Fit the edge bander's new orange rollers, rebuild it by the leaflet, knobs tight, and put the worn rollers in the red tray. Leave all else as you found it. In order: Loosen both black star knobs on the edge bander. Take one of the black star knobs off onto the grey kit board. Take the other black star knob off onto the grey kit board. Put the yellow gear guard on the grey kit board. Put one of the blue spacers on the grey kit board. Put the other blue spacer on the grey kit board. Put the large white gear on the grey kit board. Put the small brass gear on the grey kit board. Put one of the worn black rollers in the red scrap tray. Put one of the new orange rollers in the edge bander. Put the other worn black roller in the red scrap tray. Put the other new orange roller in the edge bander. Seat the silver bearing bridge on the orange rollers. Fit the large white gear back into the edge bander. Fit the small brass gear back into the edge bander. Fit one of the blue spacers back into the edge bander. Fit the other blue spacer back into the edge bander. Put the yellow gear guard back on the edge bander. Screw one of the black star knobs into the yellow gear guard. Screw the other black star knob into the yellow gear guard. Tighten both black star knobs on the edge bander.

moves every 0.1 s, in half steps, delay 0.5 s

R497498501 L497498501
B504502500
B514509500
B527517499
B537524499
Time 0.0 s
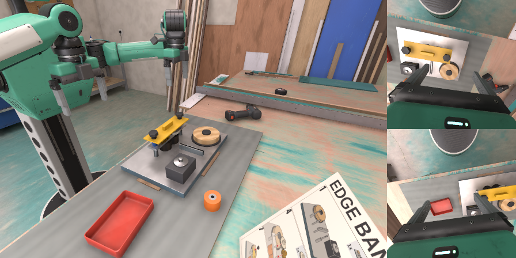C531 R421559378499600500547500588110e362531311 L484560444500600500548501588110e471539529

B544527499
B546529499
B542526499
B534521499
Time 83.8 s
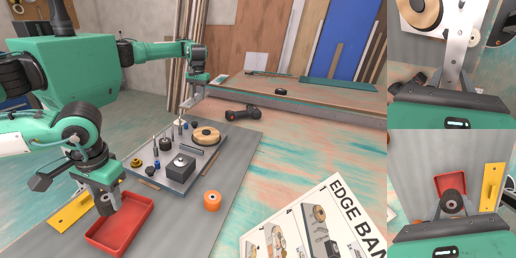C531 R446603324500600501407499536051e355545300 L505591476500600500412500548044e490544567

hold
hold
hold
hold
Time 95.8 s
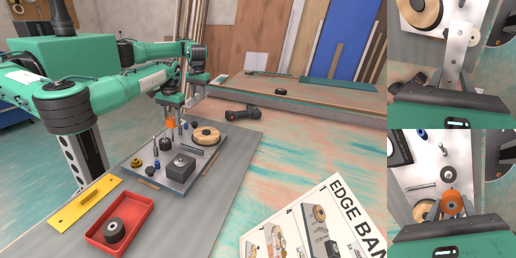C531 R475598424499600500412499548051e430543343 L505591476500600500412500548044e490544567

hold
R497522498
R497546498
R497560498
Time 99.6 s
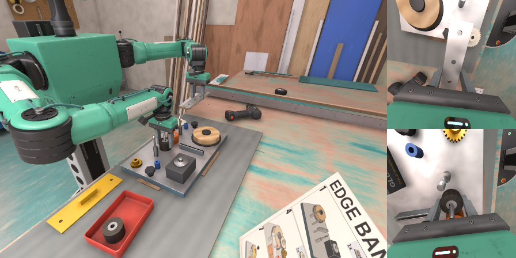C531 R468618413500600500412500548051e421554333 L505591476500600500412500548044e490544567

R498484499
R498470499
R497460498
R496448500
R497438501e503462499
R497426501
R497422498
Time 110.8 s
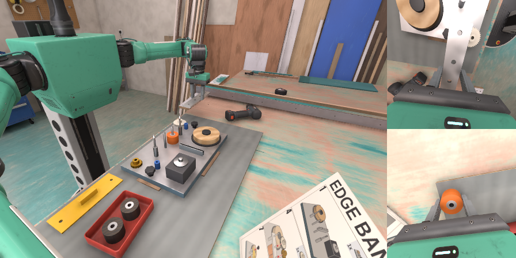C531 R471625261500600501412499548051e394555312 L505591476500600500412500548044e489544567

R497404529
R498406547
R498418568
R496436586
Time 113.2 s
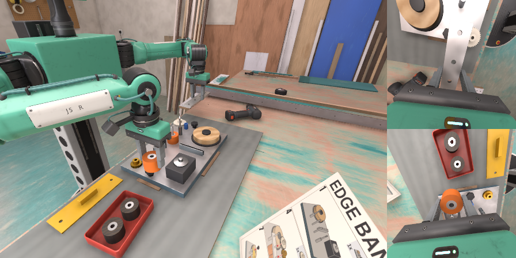C531 R469590357500600500412500548051e391540310 L505591476500600500412500548044e490544567

R497502609
R496506606e566500554
R495510592e558502552
R495514576e545506542
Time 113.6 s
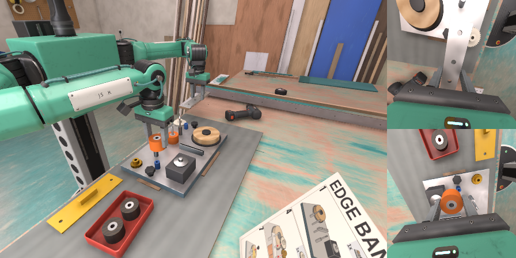C531 R469590380500600500412500548051e403539317 L505591476500600500412500548044e489544567

R496518551
R497522529
R497520512
R496514502
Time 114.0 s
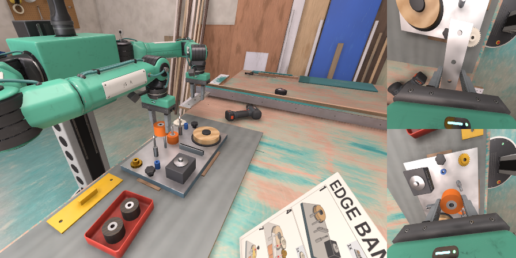C531 R469591403499600500412499548051e416539327 L505591476500600500412500548044e489544567

R496508500
hold
R498500499
hold
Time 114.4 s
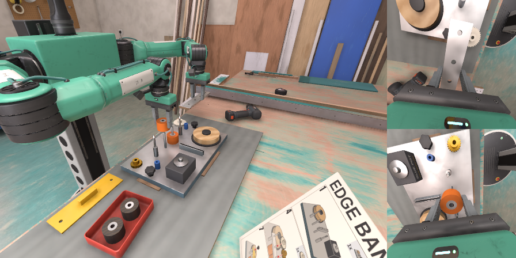C531 R469596412500600501412499548051e421542332 L505592476500600500412500548044e490543567

hold
hold
hold
R497498498
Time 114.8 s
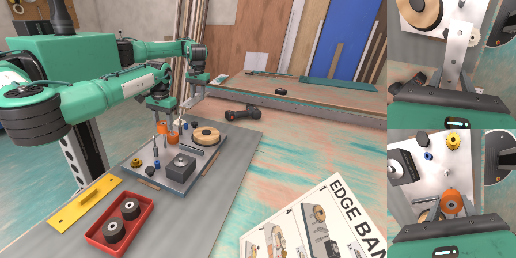C531 R468598413500600501412499548051e421542332 L505591476500600500412500548044e489543567

R497502498
R497506498
R497508498
R498508499
R497506501
R497504501498500499500
hold
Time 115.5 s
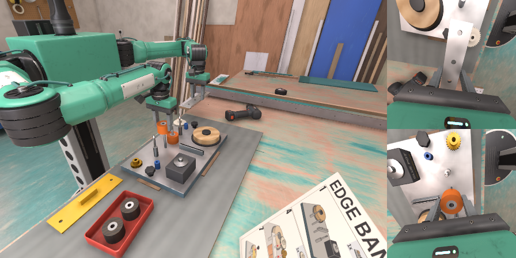C531 R468598412500600501412499548051e421543332 L505591476500600500412500548044e489543567

hold
hold
R497522498
R497546498
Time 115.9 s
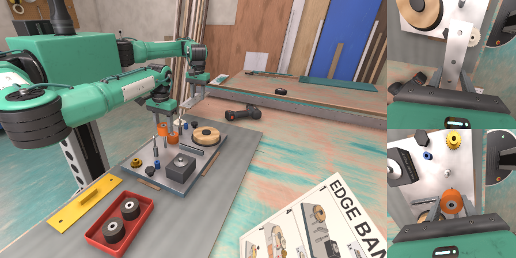C531 R468600412500600501412499548051e421544332 L505591476500600500412500548044e489543567

R497560498
R498554499
R498548499
R498538499
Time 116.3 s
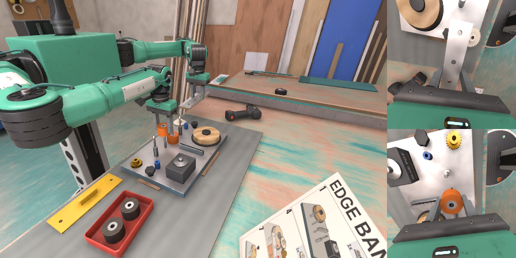C531 R468602412500600500412500548051e421545332 L505591476500600500412500548044e489543567

R498526499
R498514499
R498506499
R498504499500500500516
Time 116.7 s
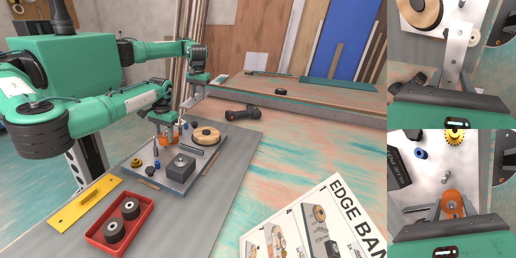C531 R468614412500600500412500548051e421552332 L505591476500600500412500548044e489543567

hold
hold
hold
hold
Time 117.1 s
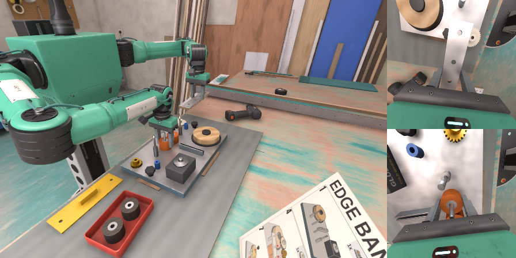C531 R468618412500600500412500548051e420554333 L505591476500600500412500548044e489543567

hold
hold
hold
hold
R496488500
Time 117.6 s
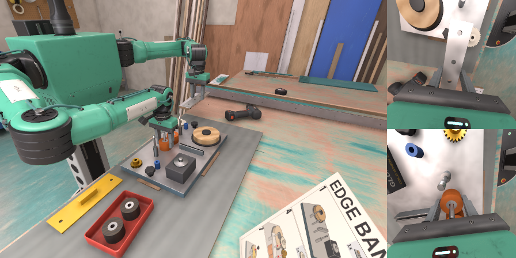C531 R469618412500600501412499548067e420554333 L505591476500600500412500548044e489543567

R496476500
R498460499e503476499
R498448499e504466500
R497432501
R496424500500500500473
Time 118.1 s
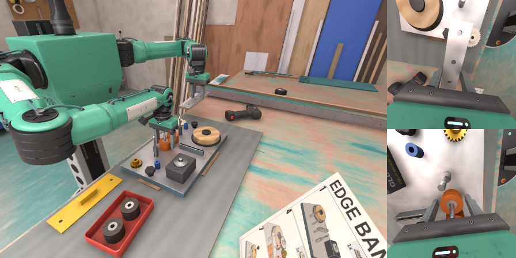C531 R468618412500600500412499548067e421554333 L505591476500600500412500548044e489543567

R488428489
R476440477
R459458455
R444472437
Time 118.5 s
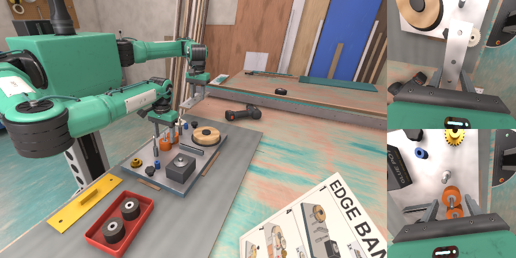C531 R468608412500600500412500548067e421548332 L505592476500600500412500548044e489543567

R432488426
R430502425e417502436
R434526430e418508446
R442546436
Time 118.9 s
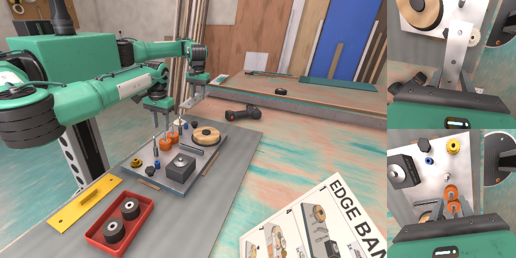C531 R464595408500600500412500548040e416541327 L505591476500600500412500548044e490543567

R459560455
R476560474
R488552489
R495538497
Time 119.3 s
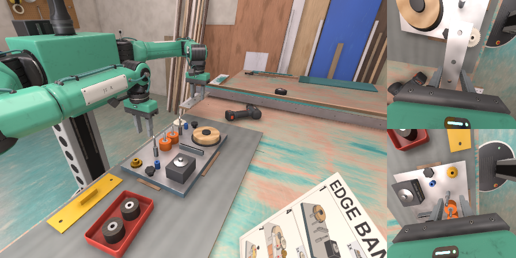C531 R451596392500600500412500548040e400541314 L505591476500600500412500548044e489543567

R497524498
R498516499
R498508499
R497504501
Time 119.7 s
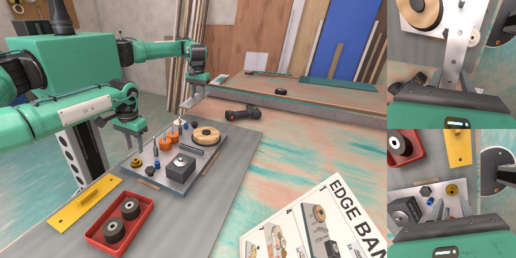C531 R445608386500600500412499548040e391548310 L505591476500600500412500548044e489543567

hold
hold
hold
R496504500
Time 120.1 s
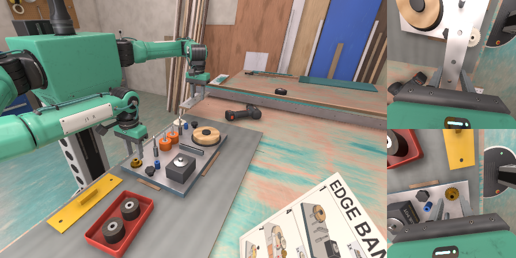C531 R445612386499600500412499548040e391550310 L505591476500600500412500548044e489543567

R496512500
R496520500
R496522500
R497518498
R498512499
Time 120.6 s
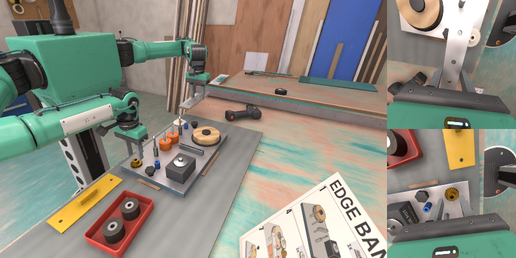C531 R445613386500600500412500548040e391551310 L505591476500600500412500548044e489543567

hold
R497502501
R498500499500500500460
hold
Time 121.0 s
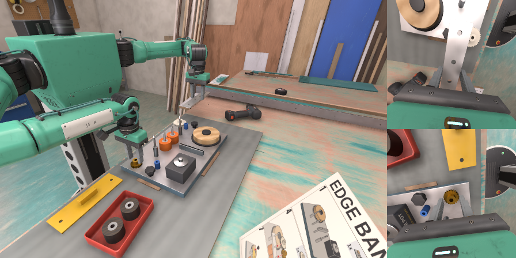C531 R444617386500600500412499548040e390553310 L505591476500600500412500548044e489543567

hold
hold
hold
hold
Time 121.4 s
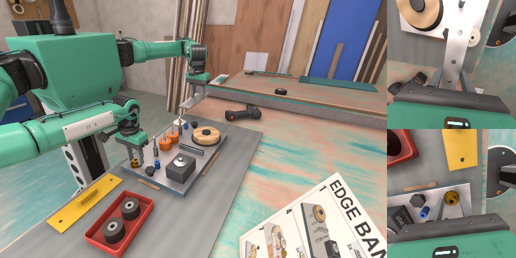C531 R444618386499600500412499548038e390554310 L505591476500600500412500548044e489543567

R497488501
R497478501
R497466501
R497456498
R494442494e496468495
R491432488e487462490
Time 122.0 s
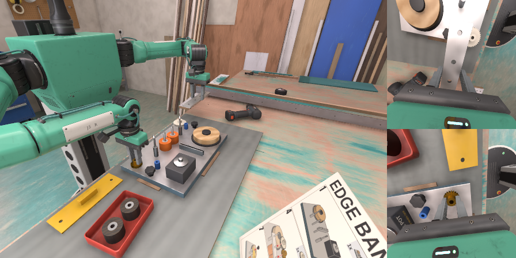C531 R444617386499600500412499548022e391554310 L505591476500600500412500548044e489543567

R480440470e466468483
R472460456e449478477
R474490457e451494481
R481510468e465504489 Le505502496
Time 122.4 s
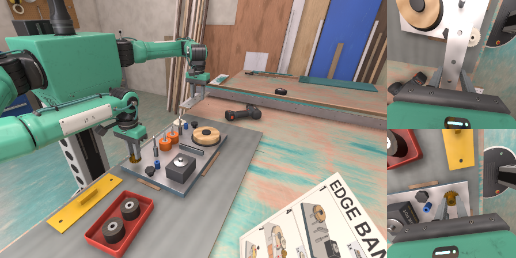C531 R444609385500600500412499548022e390549309 L505591476500600500412500548044e489543567

R488514484
hold
hold
hold
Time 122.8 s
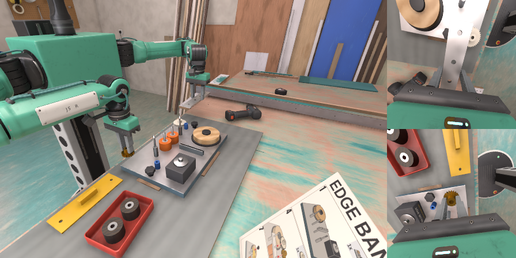C531 R440600378500600500412500548022e381544306 L505591476500600500412500548044e489543567

L497486501
L495478497
L488474484
L478478466
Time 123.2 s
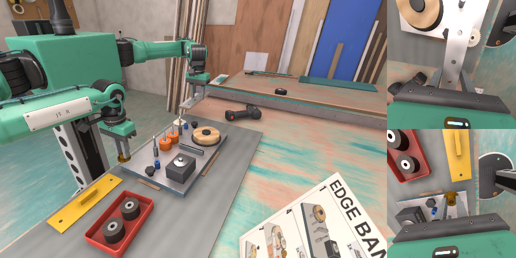C531 R439603376499600500412499548022e379545305 L505591476500600500412500548044e489544567

R498498499 L468484444
L460488430
L452492419e544494417
L449494413e544490408
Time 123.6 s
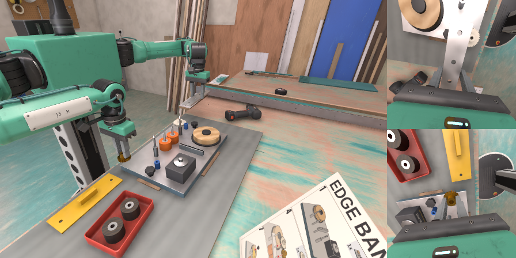C531 R439602376499600500412499548022e379545305 L504588475500600500412500548044e490543566

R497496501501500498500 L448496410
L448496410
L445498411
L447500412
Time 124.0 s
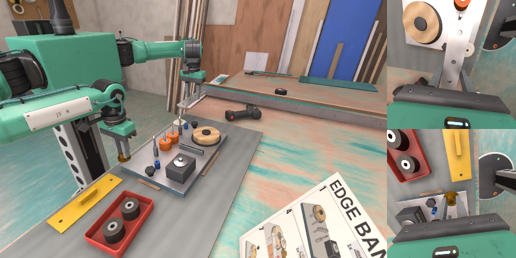C531 R439603376499600500412499548022e379545305 L497586461500600500412500548044e498542553

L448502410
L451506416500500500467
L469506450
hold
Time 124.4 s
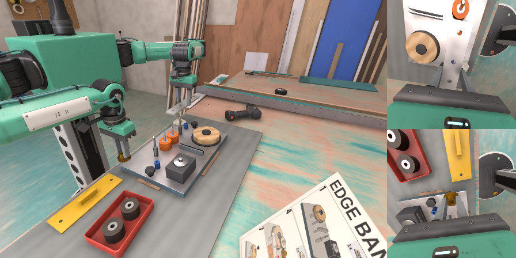C531 R439602376500600501412500548022e379545305 L486586442500600501412499548044e505542532

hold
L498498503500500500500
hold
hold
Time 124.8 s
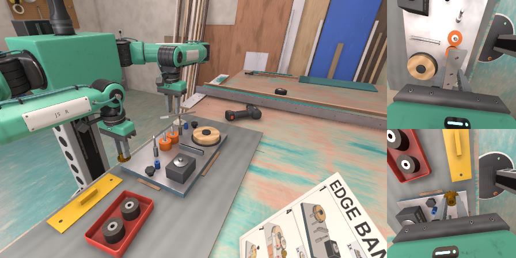C531 R439603376500600501412500548022e379545305 L477587425500600501412499548008e508542512

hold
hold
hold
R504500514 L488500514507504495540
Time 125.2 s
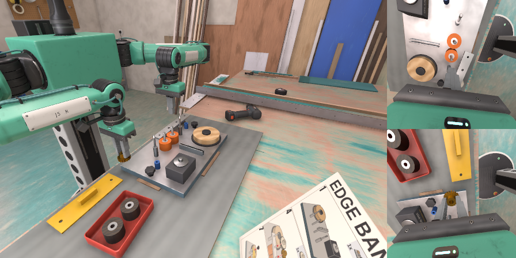C531 R439602376500600501412500548022e379545305 L477587426500600501412499548000e508542511

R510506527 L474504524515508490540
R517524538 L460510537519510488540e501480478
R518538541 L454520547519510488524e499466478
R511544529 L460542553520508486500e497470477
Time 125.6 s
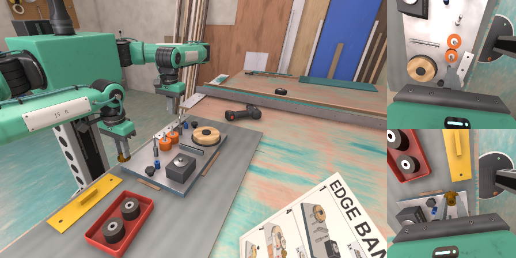C531 R439602376500600501412500548022e379545305 L477587426500600501412499548000e508542512

R504542514 L473562551521508487500e499476478
R501536503 L491568539521510487500e499490474
R499530502 L505564528519510488500e498508471
R496526502 L509556521511510493500
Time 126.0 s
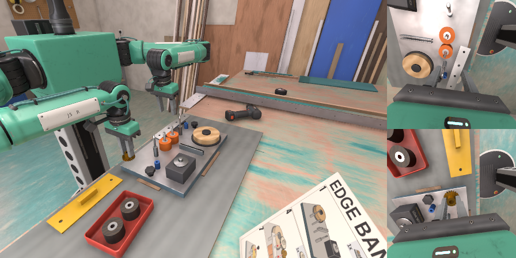C531 R442607382500600501412499548022e386547308 L470590432508599513415500553059e508538507

R499514502 L510542515504508498500
L506528510
R499502502500500500517 L503518506
L501510505
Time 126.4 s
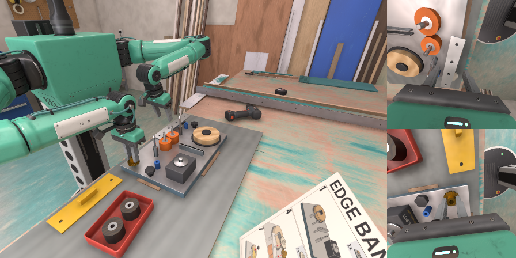C531 R443616384500600501412499548022e388553309 L468604441519595526419500559059e507536502

L500506504
L499502502
hold
hold
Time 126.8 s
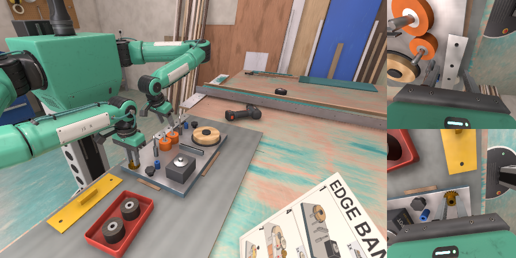C531 R443618384500600501412500548022e388554309 L470611443521594528421499562059e508539503

hold
hold
hold
hold
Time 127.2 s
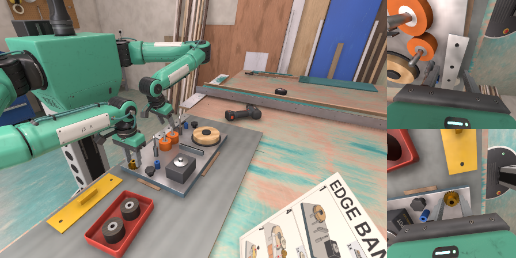C531 R443618384500600501412499548039e388554309 L470612443521594527421499561059e508540503

hold
L500500504
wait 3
R499492502 L498506503
R499486502 L498516503500502500500
R499478502 L499520506
R497474501 L503518506
R497468501 L503514506
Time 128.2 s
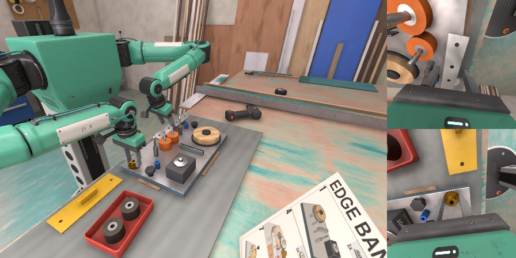C531 R443618384500600501412499548039e388554309 L470612444521594527421499561059e508540504

R499464502500500500521 L501512505
R499464502 L500508504
R499466502 L501504503500500500460
R497474501 L499500502500500500460
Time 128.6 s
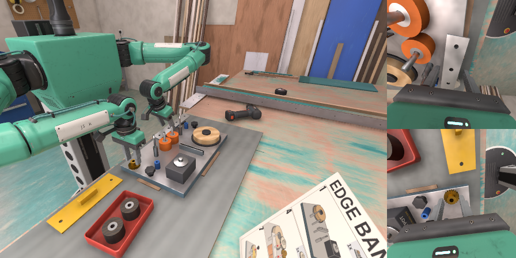C531 R443614384500600501412500548039e388552309 L470616444521594527422499562059e508542504

R499482502 L499498502500500500460
R499490502 L499498502500500500490
L499498502498500499490
L497498501498500499490
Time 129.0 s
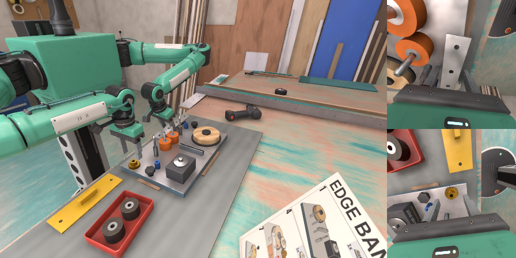C531 R443607384500600501412500548060e388549308 L471618445521594527422499562044e508543505

hold
hold
hold
hold
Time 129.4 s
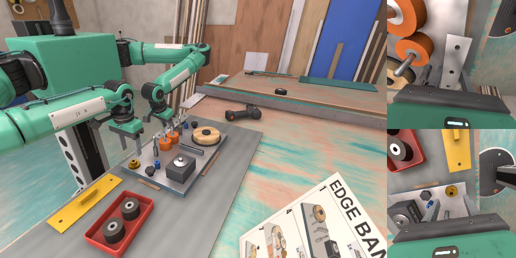C531 R443605384500600501412499548060e388548308 L471618445521594527422499562044e508543505

hold
R498488499500500500503 L498488499
R499478497e500482500 L497476498496498502500
R500464496501500498500 L495460497491498508500
R503456495504500498500 L493446496484498512500
R507446492507500495500 L492434493478498517500
R510442490511500493500 L493424492474496522500
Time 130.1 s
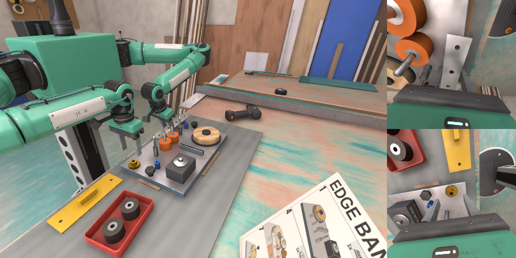C531 R443605384500600501412499548062e388547308 L471617445521594527422500562044e508543505

R515438490517500491500 L493420489471496522500
R519438490523500488500 L491416488469496521500e491480576
R523438492528500484500 L493414484468496523500e487480571
R526442494532500481500 L497414482470496524500
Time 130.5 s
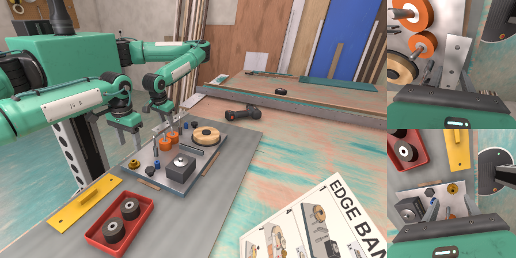C531 R444594382502600505412500548063e385543307 L469605443510598514421500561044e508539514

R536446498534500481500 L499418478470496524500
R543448502534500481500 L502420473469496521500
R546456508533500482500e488514497 L504428470469496521500
R546464513533500482500 L508432466468498523500
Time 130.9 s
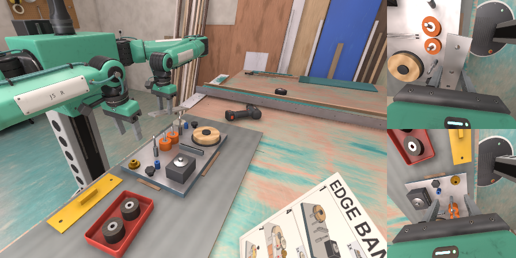C531 R448583380510598519412500548063e377541304 L468590441496600494419500559044e506535529

R546472520533500480500 L512440459466498522500
R547478523533500480500 L517450454467496520500
R544482528534500481500 L522458450467496520500
R540488530534500481500 L527468449466496522500
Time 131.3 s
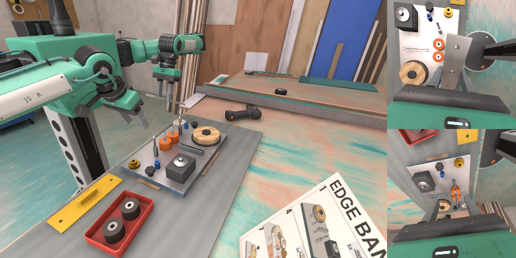C531 R457573380522588542412500548063e372544303 L469573435480594472418500557044e503534539

R537494533534500481500 L529478450466496522500
R534496533534500481500 L528486452467496520500
R529498533534502481500e503556511 L527492453467496520500
R527500534534502481500e503554511 L525498457467496520500
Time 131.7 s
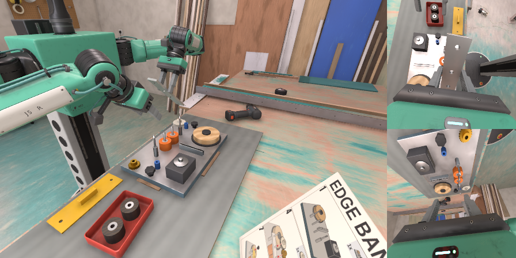C531 R467568385533572562412500548063e372551303 L473563426467580450416500555044e502539542

R520502533533500480500e503564515 L523498465467496520500e493554500
R518500529532500481500 L519500472466496519500e491556499
R514500524531500483500 L516500477466496519500e487564502
R510502522527500486500 L509502480466496519500e485572498
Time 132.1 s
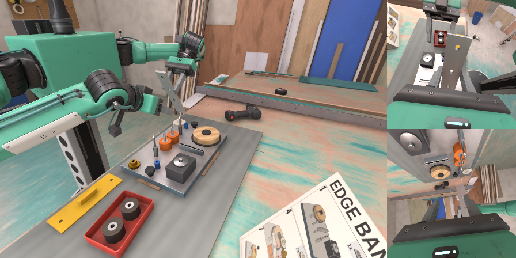C531 R474567392541549576412500548063e373562305 L479560415458561433415500553044e502548542

R506500517520500489500 L506498485468496519500e482570499
R503500511515500490500 L502498492471498518500e481566496
R501498505510500494500 L502498497479498513500
R498500503506500497500 L501500498487498506500
